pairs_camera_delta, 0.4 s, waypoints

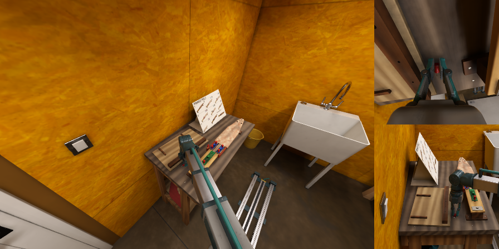R -12 279 895, 0 79 62, 54 52 -66, 11. Base. Camera 788, 0 -79 -62

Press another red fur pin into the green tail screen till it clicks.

position x=+0 y=-7 z=-5 grip=-11
